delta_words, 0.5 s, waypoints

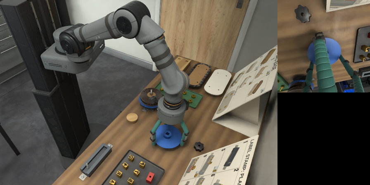R 115 730 530, -1 100 0, -2 0 -100, 117. Base. Camera 746, 0 67 74, 100 1 0

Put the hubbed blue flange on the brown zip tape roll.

R left 11 up 79 away 38 ccw 3 close 10 B500500500
